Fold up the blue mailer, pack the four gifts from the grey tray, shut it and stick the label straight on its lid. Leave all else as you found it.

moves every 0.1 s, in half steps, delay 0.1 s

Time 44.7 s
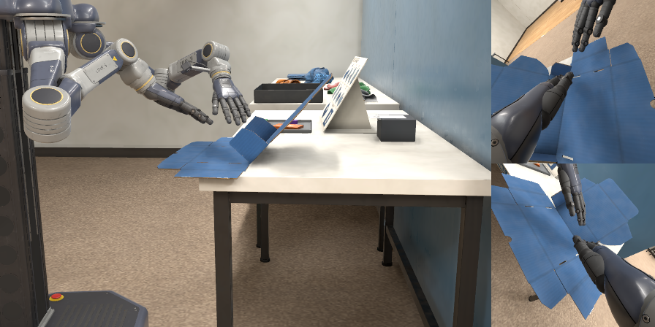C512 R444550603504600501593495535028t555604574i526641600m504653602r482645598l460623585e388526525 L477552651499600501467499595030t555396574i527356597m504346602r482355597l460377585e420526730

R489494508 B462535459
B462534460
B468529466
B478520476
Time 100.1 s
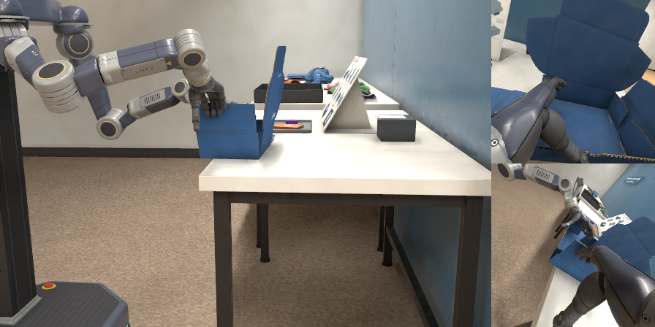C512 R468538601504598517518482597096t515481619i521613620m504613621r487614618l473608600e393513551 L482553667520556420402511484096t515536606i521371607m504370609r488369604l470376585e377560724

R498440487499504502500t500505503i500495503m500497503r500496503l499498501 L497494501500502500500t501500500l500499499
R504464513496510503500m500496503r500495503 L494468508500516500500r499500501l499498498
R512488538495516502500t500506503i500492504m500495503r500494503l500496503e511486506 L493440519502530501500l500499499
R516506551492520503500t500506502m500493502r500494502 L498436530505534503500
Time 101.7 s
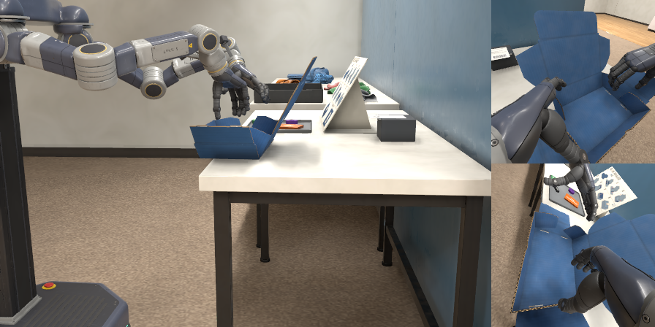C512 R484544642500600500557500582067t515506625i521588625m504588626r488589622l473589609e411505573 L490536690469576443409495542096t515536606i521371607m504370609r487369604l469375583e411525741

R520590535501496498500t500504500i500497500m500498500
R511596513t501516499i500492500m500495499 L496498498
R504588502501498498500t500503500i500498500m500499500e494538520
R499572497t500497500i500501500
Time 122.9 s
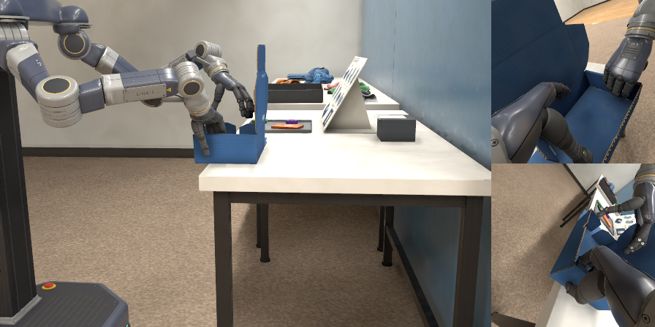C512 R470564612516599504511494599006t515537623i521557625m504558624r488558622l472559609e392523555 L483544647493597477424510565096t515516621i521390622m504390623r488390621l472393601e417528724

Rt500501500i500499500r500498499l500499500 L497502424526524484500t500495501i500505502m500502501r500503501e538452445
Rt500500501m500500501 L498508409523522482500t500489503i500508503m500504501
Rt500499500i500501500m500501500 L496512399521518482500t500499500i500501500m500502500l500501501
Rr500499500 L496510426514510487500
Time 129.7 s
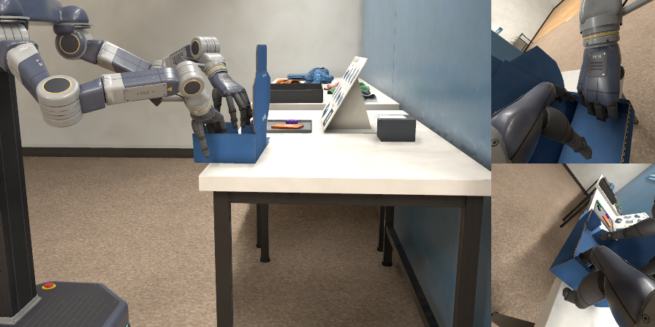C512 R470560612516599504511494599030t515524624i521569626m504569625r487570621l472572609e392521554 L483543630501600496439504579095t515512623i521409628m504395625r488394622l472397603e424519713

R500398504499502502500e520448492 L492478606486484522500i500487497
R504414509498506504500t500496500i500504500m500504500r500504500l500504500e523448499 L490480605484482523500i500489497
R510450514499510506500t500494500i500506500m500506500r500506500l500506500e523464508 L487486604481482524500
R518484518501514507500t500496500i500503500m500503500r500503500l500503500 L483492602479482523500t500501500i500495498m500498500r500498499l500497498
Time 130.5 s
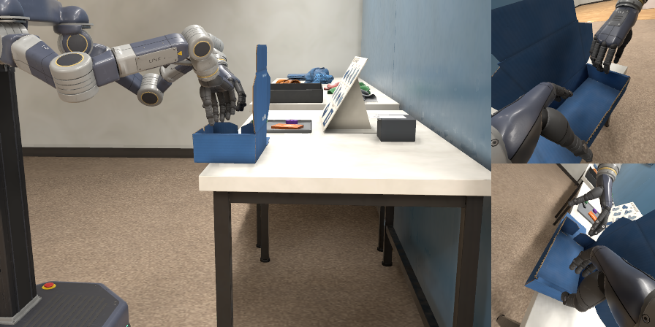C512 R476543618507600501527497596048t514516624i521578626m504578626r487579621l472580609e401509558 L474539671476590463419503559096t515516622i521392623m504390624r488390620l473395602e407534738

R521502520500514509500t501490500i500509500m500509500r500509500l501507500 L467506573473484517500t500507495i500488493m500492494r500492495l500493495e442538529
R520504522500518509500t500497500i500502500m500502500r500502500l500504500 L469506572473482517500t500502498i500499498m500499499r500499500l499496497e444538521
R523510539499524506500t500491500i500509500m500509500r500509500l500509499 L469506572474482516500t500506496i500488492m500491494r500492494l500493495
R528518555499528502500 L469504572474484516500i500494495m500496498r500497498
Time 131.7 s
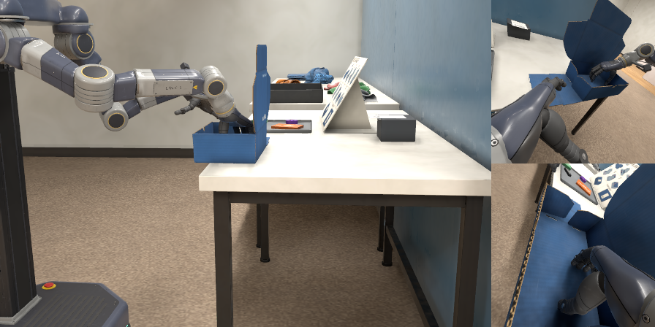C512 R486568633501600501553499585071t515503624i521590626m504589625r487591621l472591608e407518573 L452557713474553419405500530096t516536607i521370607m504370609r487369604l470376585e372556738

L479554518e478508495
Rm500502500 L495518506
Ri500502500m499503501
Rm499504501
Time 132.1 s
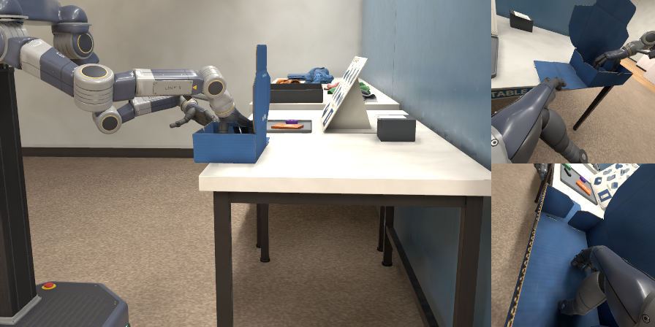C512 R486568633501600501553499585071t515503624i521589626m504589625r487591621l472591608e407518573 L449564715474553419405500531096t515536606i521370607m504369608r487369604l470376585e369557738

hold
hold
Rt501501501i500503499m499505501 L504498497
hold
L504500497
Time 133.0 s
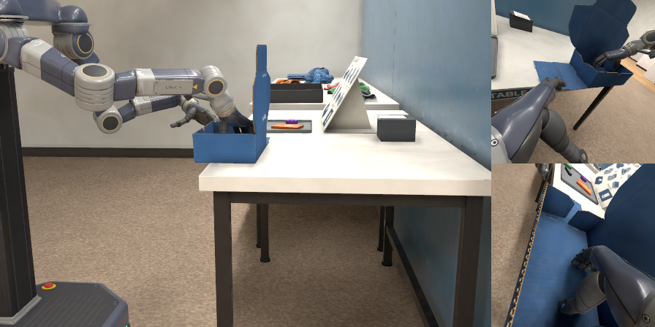C512 R486568633501600500552500585073t515503625i521592626m504589625r487591621l472591608e407517573 L449564715474553420405500531096t515536606i521370607m504369608r487369604l470376585e369557738

Rt500503500i500499500m500502501 L500550504481492506500
Rt500508500i500497500m500500501 L500574509470490509500
Rm500499500 L502580510468490510500
L511562506476492508500
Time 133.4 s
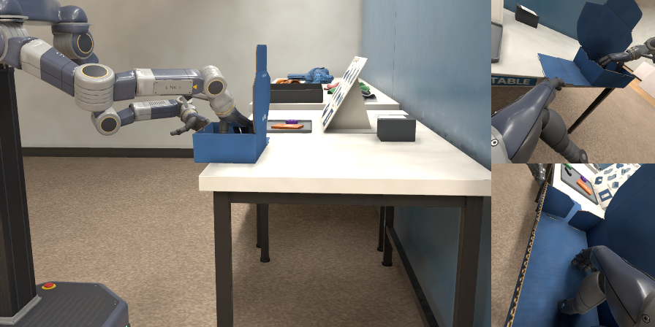C512 R486568633501600500553500585072t515503624i521591625m504589625r487591621l472591608e407517573 L449575716476538411403500525096t515536606i521370607m504369608r487369604l470376585e369558735

Rt500506501m500500501 L524528501
Rt500505501i500498501 L535506498500498500500
Ri500499501m500501501 L538498497
Rt500504500 L529486497
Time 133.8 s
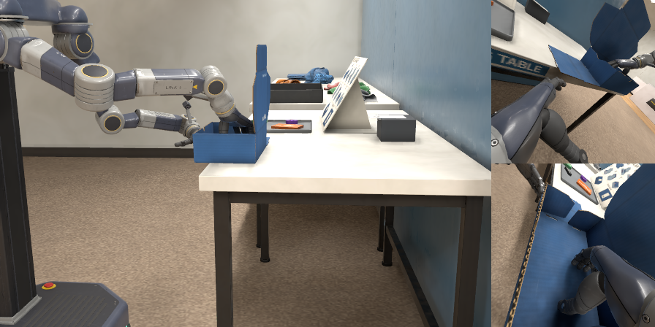C512 R486568633500600500553500585072t515503625i521590625m504589625r487591621l472591608e407517573 L455580717478530407403500523096t515536606i521370607m504369608r487369604l470376585e374556737

Rt500505500i500499500 L514466498
Rt500509500i500497500m500500501 L504454500503502499500
Rt500508500 L504454502507508495500
Rt500506500i500498500 L506458505514516491500e519480528
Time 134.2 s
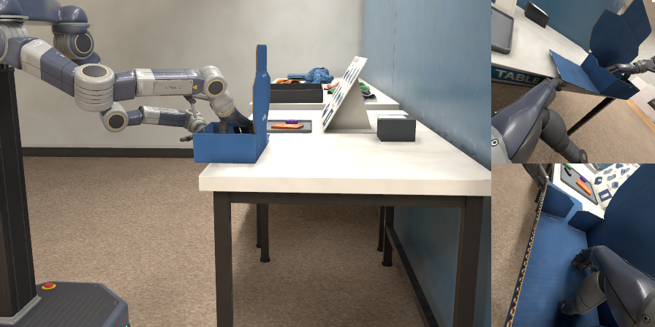C512 R486568633501600500553499585072t515503624i521590625m504589625r487591621l472591608e407517573 L458573717477532408403500524096t515536606i521370607m504371609r487369604l470376585e376555738

Rt500505500 L511462508518522487500e531470536
Rt500504500i500499500m500501500 L512464506522524484500e537466533
L514466503521526482500
Rt500503501m500501501 L516464499519526481500i501500499l501498498
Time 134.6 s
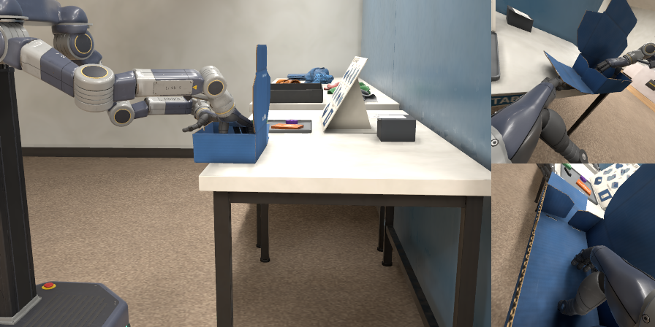C512 R486569633501600500553499585073t515502624i521590625m504589624r487591621l472591608e407518573 L459566719467547418408504539096t515536606i520370607m504370608r487370604l469379588e383548745

L516464495517528480500i502500499l500497496
Rm500501501 L513464493517528480500
L514462491517526480500i502499499
L515464488516526477500
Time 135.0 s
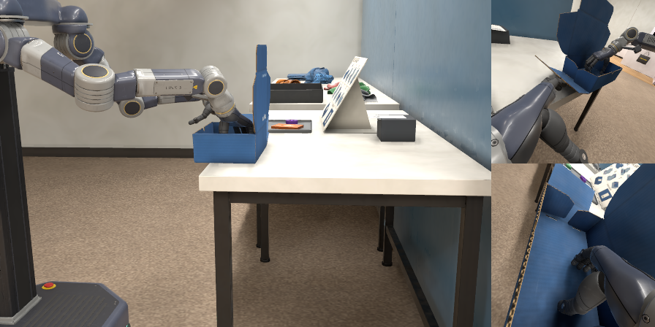C512 R486568633501600500553500585072t515502624i521590625m504588625r487591621l472591608e407517573 L462559719460562433419510558096t515536606i521371607m504370608r487369604l469375583e391540748

Rt500502500 L514468482515526476500i501498499
L516472479512526477500i501498499
L515474476510526476500
L517474473510526476500i501498499
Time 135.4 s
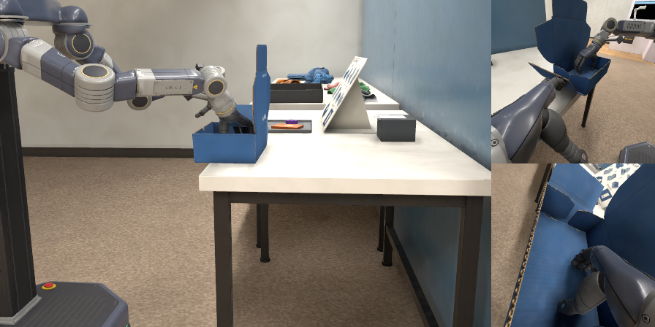C512 R486568633501600500553499585072t515502624i521590625m504588625r487591621l472591608e407517573 L466553716460576448435516574096t515536606i521371607m504370608r487369604l469375583e399534748

L518474469509524473500
L518476466508524472500t500498501i500500501m500501500r500503503l501502503
L518478462507524474500t500492506i500504503m500503502
L519480458505524473500t500485510i500509505m500506502r500505505l501504505
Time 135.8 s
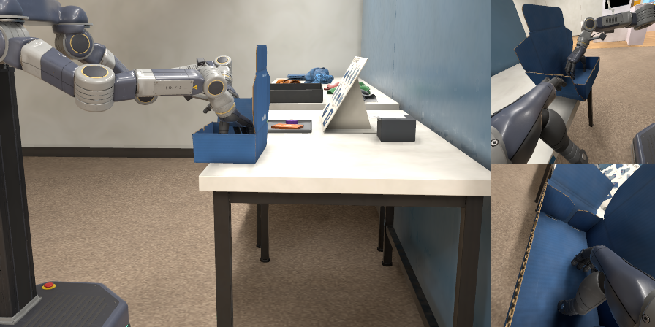C512 R486568633501600500553499585072t515502624i521590625m504588625r487591621l472591608e407517573 L470548710468586461453522586096t515536607i521371608m504370608r487371606l470376584e405529746

L519484456506524471500t501474514i500514507m500509504r500503503
L517486455506522471500t501477511i500512506m500508503r500504503l501503504e519484490
L516486452506522471500t502474510i500512506m500508504r500503502l501503503
L516488452506522471500t501477506i500510504m500506503l501502502
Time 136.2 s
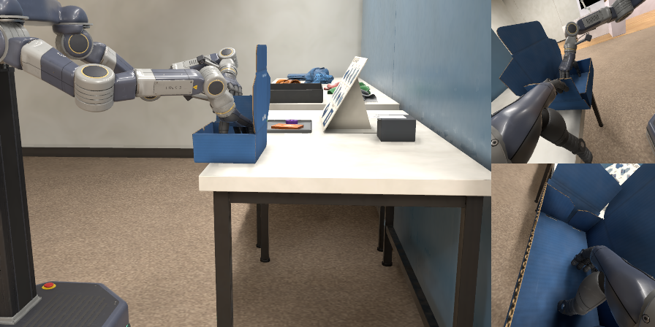C512 R486568633501600500553499585072t515502624i521590625m504588625r487591621l472591608e407517573 L474545701481593469474526593096t515510621i521386615m504380613r488375610l471380589e409526743

L513492453507522470500t501481504i500509504m500505503r500501501
L510496455508520472500t500493501i500503502r500504504l500502502
L507498456509518478500t500490500i500506503m500506504r500504504l500503503
L505500455509516487500t500498499i500504503m500505504r500507505l500506505
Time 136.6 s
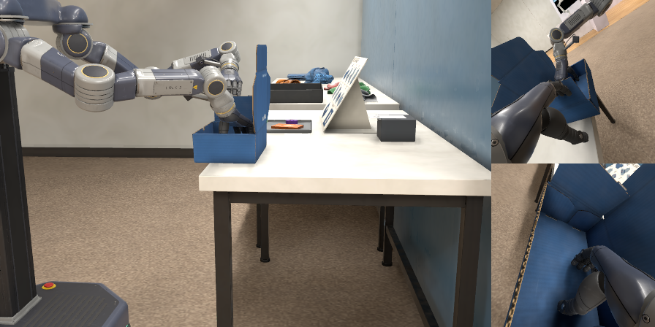C512 R486568633501600500553499585072t515502624i521590625m504588625r487591621l472591608e407517573 L478543692497597476495523597085t516490626i520395620m504386616r487379613l472383593e412525740

L503504454510514494500t501487498i500511504m500509505r500505504l500505504
L502504465507512499500t499533494i501492500m500499504r500504503l500505504
L500502482504506500500t498535494i501488498m500496502r500500501l500501501
Lm500492501
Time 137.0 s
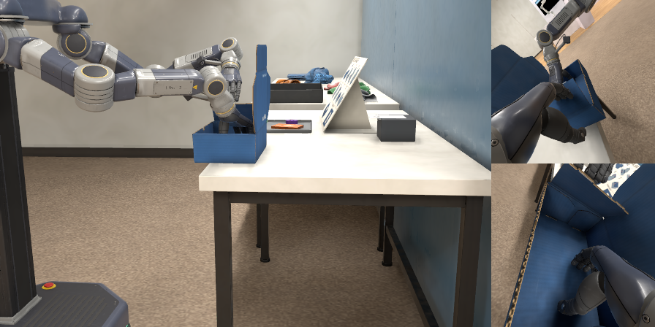C512 R486568633501600500553499585072t515502624i521590625m504588625r487591621l472591608e407517573 L479543685499598482505518598087t516497625i521397623m504393622r487387619l472389598e415523736

Li500492497m501492499r500499499
Lt500503498
Li500499499m501494498
Li500501500m500494498
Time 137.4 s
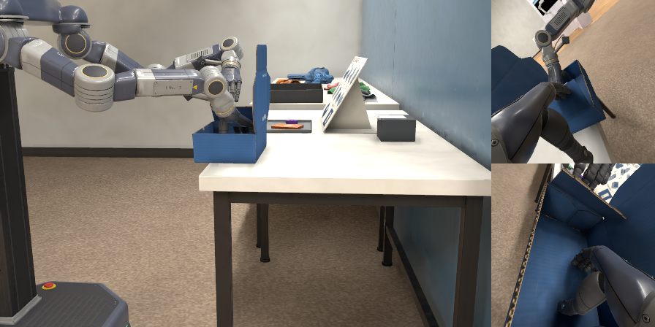C512 R486568633501600500553499585072t515502624i521590625m504588625r487591621l472591608e407517573 L479543685499598483505517598096t515519620i521386620m504387622r487386618l472389598e415523736

L499504493t500497501m500501500r500504502l500503502
L499506484504500500500t500486504i500506502m500505501
L498508478506502501500t500475506i500512504m500509502r500506503l500505503
L499510477506502501500t501462504i499519505m500512502l500503502
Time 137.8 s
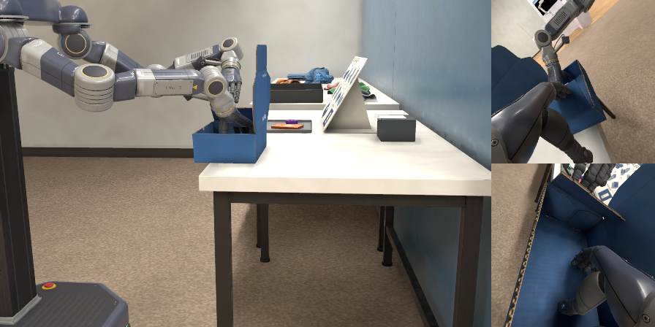C512 R486568633501600500553499585072t515502624i521590625m504588625r487591621l472591608e407517573 L478544683499599484505516599096t515511622i521390621m504390622r487390619l472392600e416523735

L499512479507502499500t501473502i499513504m500508502
L499512479507502499500t501470499i499518504m500513503r500505501l500504503
L499512481507500499500t501483500i500514504m500515502r500508501l500507504
L499514481507500499500t499526500i501494500m500503502l500505503
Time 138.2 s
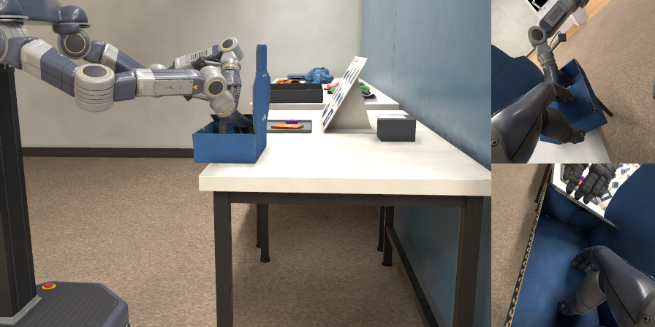C512 R486568633501600500553499585072t515502624i521590625m504589625r487591621l472591608e407517573 L478546678499599488507512599054t516474625i520410626m504402625r488395621l472396602e416523732

L498516483509500500500t499530500i501492498m500501500r500508500l501506503
L499518481509500500500i501489496
L499518481505500498500t500508498i500498499m500503500r500505500
L498520486504500497500t500500499i500504500m500502500r500505500l500503501
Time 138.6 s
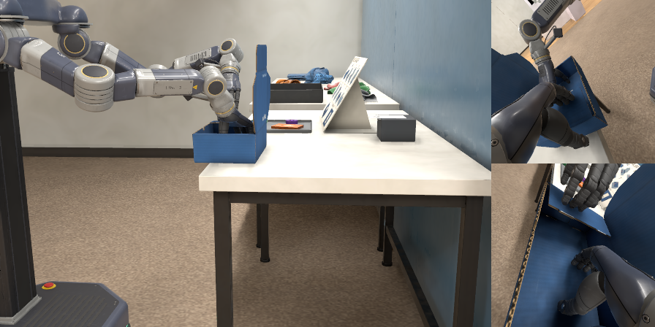C512 R486568633501600500553499585072t515502624i521590625m504589625r487591621l472591608e407517573 L478549675499600494507506600079t515499625i521404625m504407625r488404621l472403606e417524731

L499520488i500507500m500505500r500505500l500507503e497504501
L499522488501502498500t500497500i500505500r500505500
L500518491t500496500i500505500r500504500
Lt500496500
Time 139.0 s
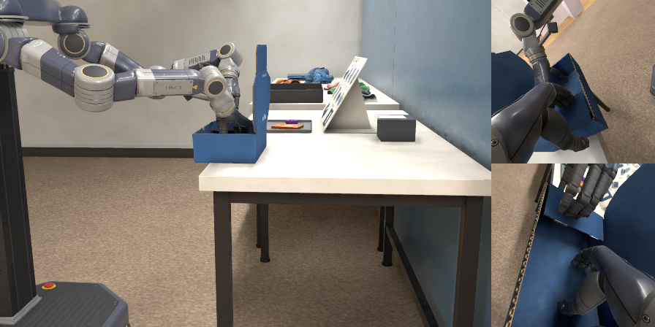C512 R486568633501600500553499585072t515502624i521590625m504589625r487591621l472591608e407517573 L478553672501600494508506600072t515498625i521410625m504412625r488410622l472409609e416525730

Lt500499500i500501500
Lt500495500i500503500m500502500
Lt500488500i500507500m500504500
L500510500501500498500t501478499i500512500m500508500r500503500l500503500
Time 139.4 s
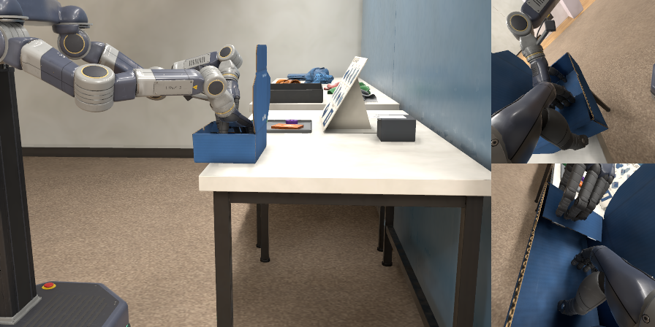C512 R486568633501600500553499585072t515502624i521590625m504589625r487591621l472591608e407517573 L478554672501600494508506600062t515491625i521415625m504414625r488412622l472410609e416525730

L500524500500500496500t502467494i500519498m500512499
L500532500500500496500t501479496i500512499r500511500l500510500
L501536498500502496500t501487497i500509499m500509499r500514500l500513500
R494524495499500502500 L499536497500502496500t501494499i500502500m500504500
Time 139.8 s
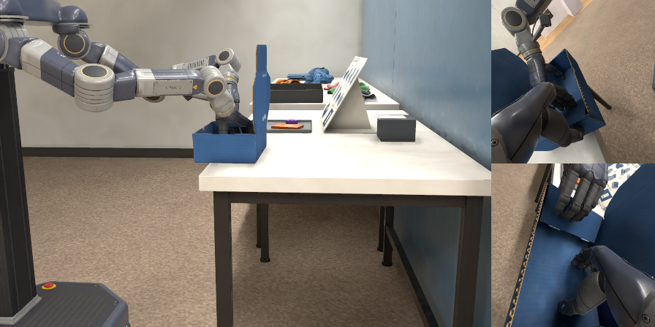C512 R486568633501600500553499585072t515502624i521590625m504588625r487591621l472591608e407518573 L478559673504600495508505600037t515479624i521428625m504425624r488422622l472421609e414528731

L499532497498502495500t501499500i500498500m500501500l500505500
L499526502t501493499i500499500
L500522504500502496500t501490498i500503499m500501500
L501516507500502496500t502479495i500510498m500505499
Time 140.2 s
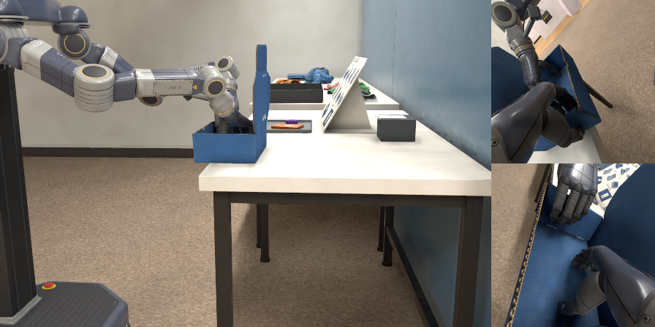C512 R486568633501600500553499585073t515502624i521590625m504589625r487591621l472591608e407518573 L478564674508599494510505599036t515477623i521427624m504426624r488427622l472426609e412531731

L501512507498502495500t503467489i499518496m500509498
L502508505498502495500t503469489m500509498
L500502500500502496500t504468487i499520495m500512498r500504500l500504500
L500500500500500496500i500523493m500513497r500508500l500509500
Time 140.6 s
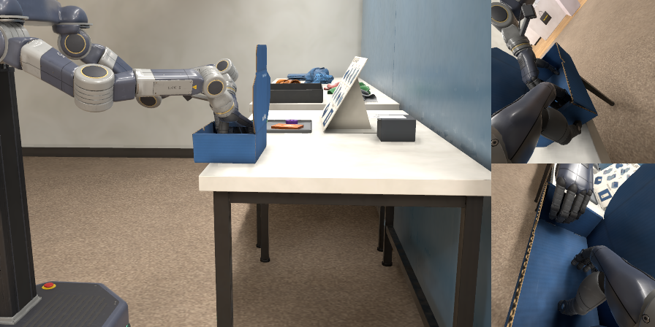C512 R486568633501600500553499585073t515502624i521590625m504589625r487591621l472591608e407518573 L478565676512599493511505599020t516467622i520433624m504432624r488428622l472426609e411533732

L500500500500500496500t504470487i500523493m500514497r500509500l500509500
L501498503t504468485i500524492m501514496r500508500l500508500
L501496503499502497500t504467484m501514496r500506498l500505500
L502496501499502497500t504467484i499520493m501512496r500506498l500505500
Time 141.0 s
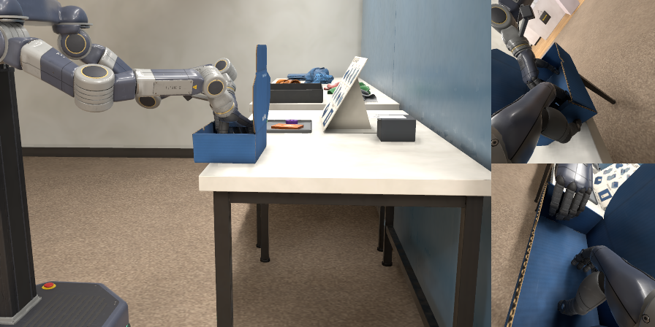C512 R486568633501600500553499585072t514502624i521590625m504588625r487591621l472591608e407518573 L479565677514599493512505599004t517461621i522443623m505441623r488438621l472437609e410533733

R494524495 L500494496t503472486m500509498r500505498l500505500
L500494496t503471485i498518493m500511497r500503499l500504500
Lt503470484i497519492m500512496l501504500
Lt503468483i497519492m500513495l501504499
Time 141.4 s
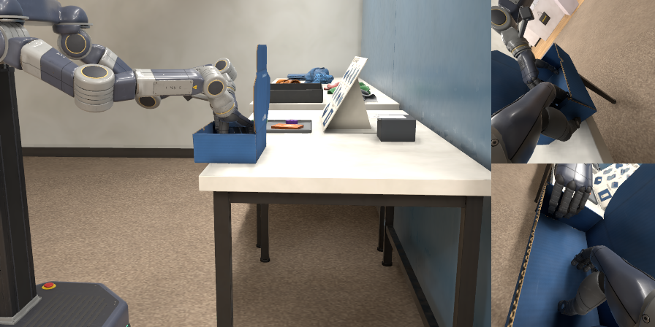C512 R486568633501600500553499585072t514502624i521590625m504588625r487591621l472591608e407518573 L479565677514599493512505599004t517462622i521444624m504443624r488441620l472441610e410533733

hold
hold
Lt504466482i503519492r500501500
hold
hold
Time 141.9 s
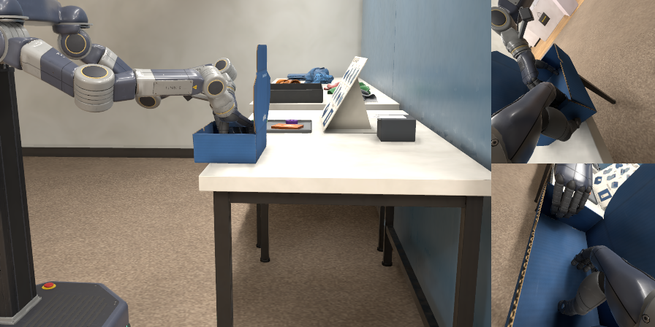C512 R486568633501600500553499585072t514502624i521590625m504588625r487591621l472591608e407518573 L479564677514599493513505599003t516462622i523444624m503443625r488441620l472442609e410533733

Lt502469484i493515493
L500500500t500478491i492512495m501507496l500501500
L500502500t500492498i498503499m500503499
R494520495 Lt501501500i506500500m500499500r500499500l500499500
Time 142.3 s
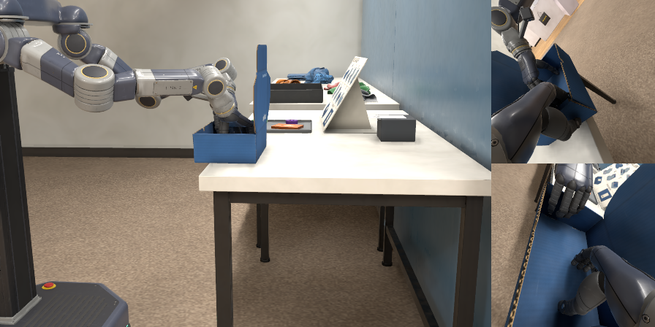C512 R486568633501600500553499585072t514502624i521590625m504589625r487591621l472591608e407518573 L478564677514599493512505599004t516463623i522444625m504443625r487442620l472442610e410533733

R494496495 Lt501502500i505499500m500498500r500498500l501498500
R493464496e504478488 Lt500502500i502498500m500498500r500497500l500497500
R491420500t501500500i500501500e506458480 Li501499500r500499500
R485394503500502500500t500496500i500504500m500504500r500504500l500504498 Lt499501500i499498500m500498500r500501500l500496500
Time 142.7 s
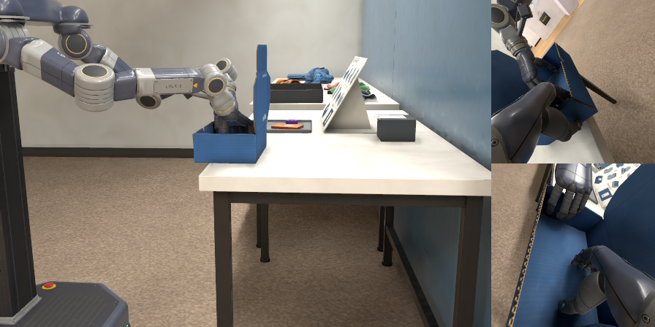C512 R486564632500600500553500585071t515504624i521590625m504590625r487591621l472591608e407513570 L479565677514599493512505599009t517466623i528442625m503441625r487439620l473440610e410533733

R482410513504512502500
R487438525506522501500t500496500i500503500
R494464529508528502500t500494500i500505500m500506500r500505500l499507497 Li498499500r500500501
R498480530507530504500t500496500i500504500m500504500r500504500l499506497
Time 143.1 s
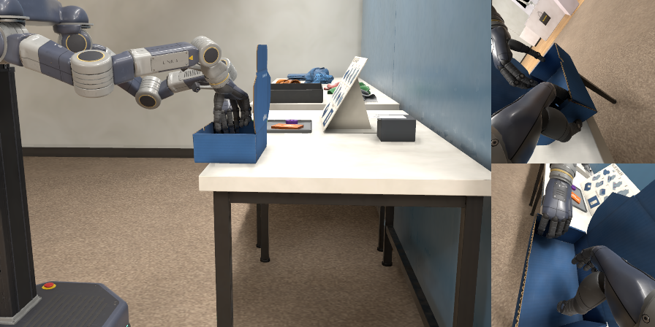C512 R483546636500600503562498578079t515500624i521594625m504594625r487595621l473592608e408508567 L479565677514599493512505599012t516466623i527441625m503439625r487441620l473436610e410533733

R498488535507530504500t500492500i500508500m500508500r500508500l499509496
R500492543506528501500t500496500i500504500m500504500r500504500l499505497e510488514 Lt500500501i498499500r500499500
R506496557502522496500t500493499i500506499m500507500r501507500l499507496e518484530 Lt499501501i497499500
R512502576496514495500l500505497e528482555 Lr500498500
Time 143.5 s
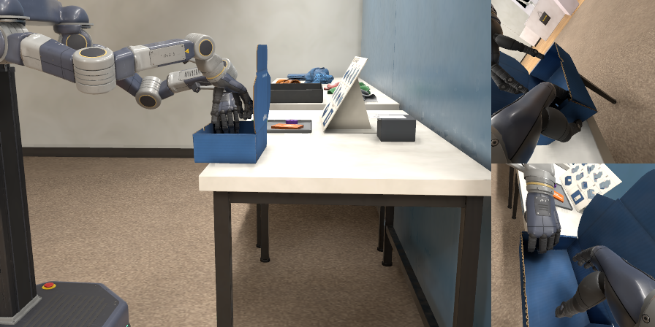C512 R484544645499600508578496563095t515492624i521602625m504601625r487602622l472600605e410505571 L479565677514599493512505599012t516467624i525440625m503439625r487440621l473436610e410533733

R517510592489502492500l500504498e537482585 Li498500500
R521514594483492489500r500501500e532482594 Li498500500
R513510561487492491500l500499501
R503502520l500500501
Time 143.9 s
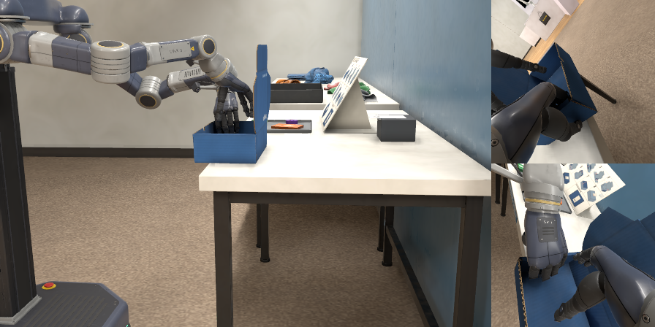C512 R488547663505600499577497563096t515488623i521605624m504605625r488606622l472604602e416501587 L479565677514599493512505599013t515467624i522439625m503439625r487438621l473436610e410533733

hold
hold
hold
hold
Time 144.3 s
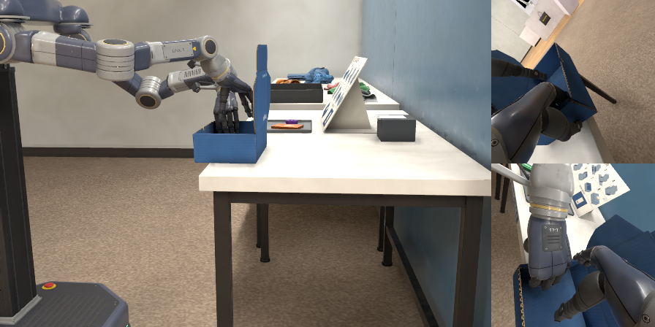C512 R488547664506600498577497564096t515488623i521605624m504605625r488606622l472603603e416501587 L479565677514599493512505599013t515467624i521439625m503439625r487438621l473436610e410533733

L496500500
R496500498
L496498500
hold
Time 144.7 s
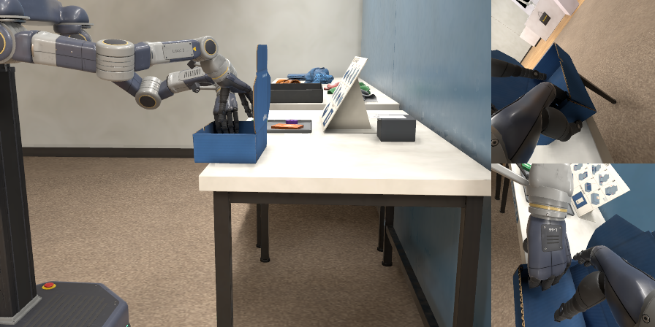C512 R488547664506600498577497564096t515488623i521605624m504605625r488606622l472603603e416502587 L479565677514599493512505599013t515467624i521439625m503439625r487438621l473436610e409534734

hold
hold
R496502498
R497506496500498500500
R498512495
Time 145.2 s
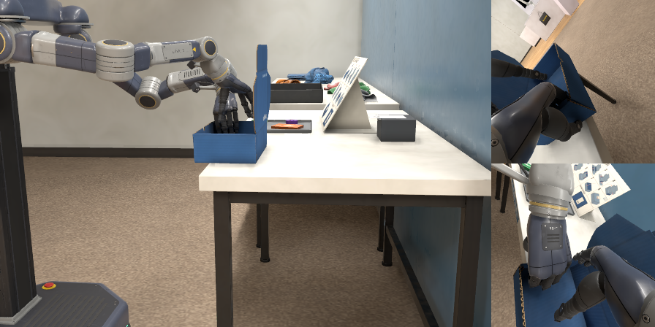C512 R488548664506600498577497564096t515488623i521605624m504605625r488606622l472603603e416502587 L479565677514599493512505599013t515467624i521439625m503439625r487438621l473436610e409534734

R498518495
R497524494
R497522494
R497520494 L498500499
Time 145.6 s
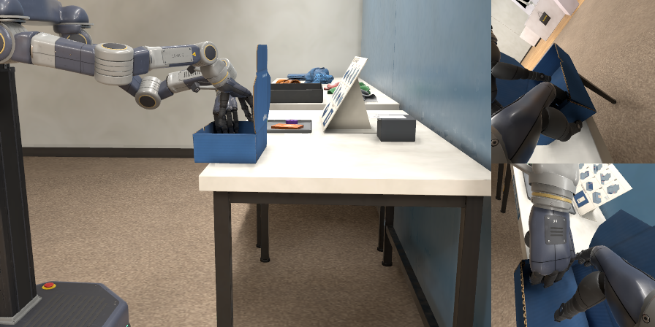C512 R488551663507600499576495564096t515488623i521607624m504605625r488606622l472603603e415504586 L478564677515599493512505599013t515467624i521439625m503439625r487438621l473436610e409534734

Lt500496500i500503500m501505500r500504501l500506500
Ri500496501
Ri500495502 Li500504500r500504500l500506500
Lt500501500i500504500m500499500r500506500l500506500
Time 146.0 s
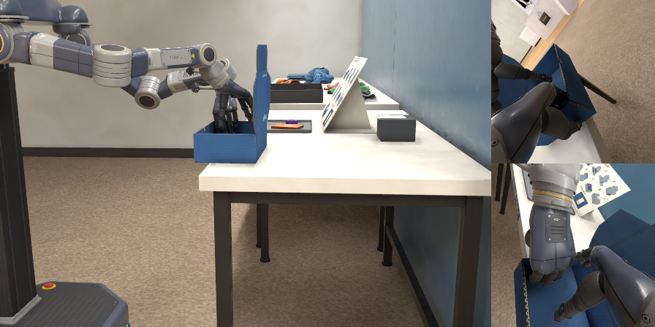C512 R488551663508600500576494565096t515488623i521608623m504605625r488606622l472603603e415505585 L478565677515599493512505599008t515465624i521442625m504443625r487442622l473441610e409534734

Ri499494502 Li500504500r500506500l500502500
Li500504500r500501500l500500499
Ri499494502 Li500505500
Ri499493502 Lt500491498i500503499m500502499r501504498l500502499
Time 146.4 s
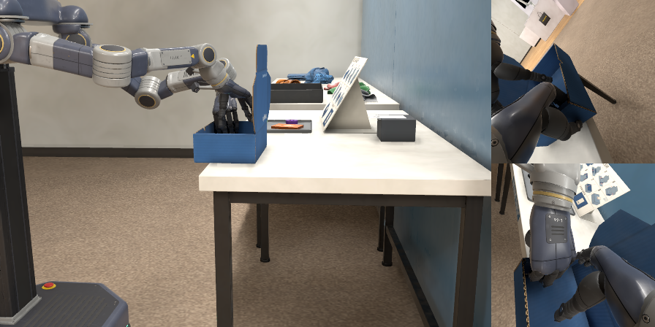C512 R488551663508600500576494565096t515488623i521608623m504605625r488606622l472603603e415505585 L478565677515599493512505599009t515467624i521445626m504441625r487443622l473443609e409534733

Lt502475490i499511494m500507497r501505498l500501500
Ri500492503 Lt505462480i498519489m500511495r501507497l500502500
Lt502481492i499510496m500504498r500503499l500501500
Ri500492503 Lt500503501i500500501m500497501r500499500l500500499
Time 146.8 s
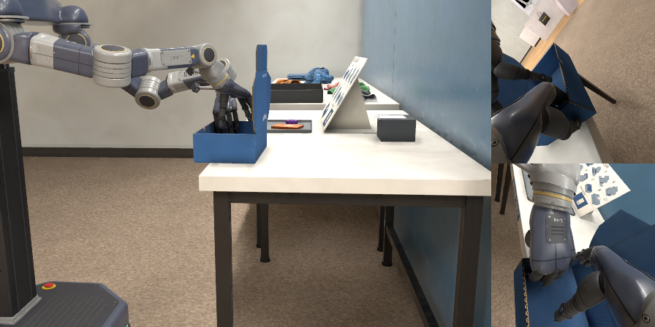C512 R488551663508600500576493565096t515488623i521607624m504605625r488606622l472603603e415505585 L478565677515599493512505599004t515464624i523446625m504444624r487444622l472443609e409534734

Ri500492503 Lt500504501i499498501m500496501r500498500l500498500
Lt500505501i500497501m500495501r500497500l500497500
Ri499492503 Lt500505500i500496500m500494500r500496500l500496500
Lt500508500i500488500m500492500r500491500l499490500
